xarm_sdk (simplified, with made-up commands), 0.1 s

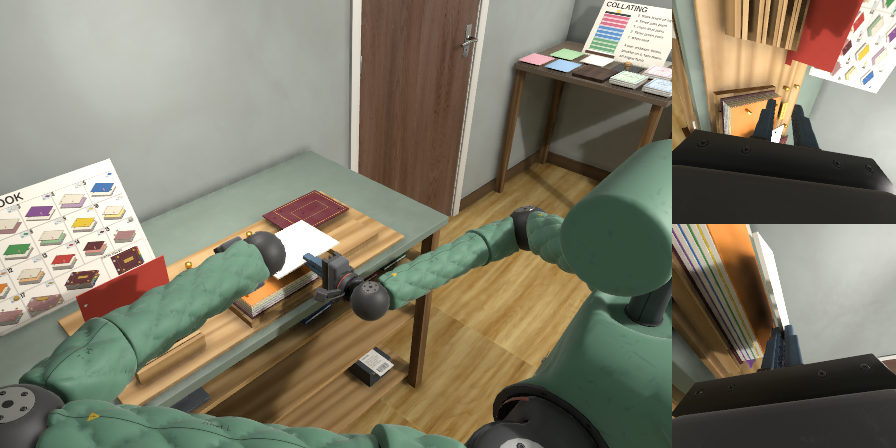R 783 -75 901, 100 -1 0, 0 -1 100, 4. L 790 162 984, 74 0 -67, 67 0 74, 24. Base. Camera -32 616 1733, 60 -57 -56, -70 -72 -1
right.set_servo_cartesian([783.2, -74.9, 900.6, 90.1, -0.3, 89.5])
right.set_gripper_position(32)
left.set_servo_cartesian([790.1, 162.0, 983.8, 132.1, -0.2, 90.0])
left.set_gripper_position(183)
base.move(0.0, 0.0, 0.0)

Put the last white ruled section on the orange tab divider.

right.set_servo_cartesian([783.0, -22.2, 899.9, 90.0, -0.4, 89.7])
right.set_gripper_position(3)
left.set_servo_cartesian([831.0, 197.8, 984.1, 142.7, -0.1, 90.0])
base.move(0.1, 0.1, 0.0)
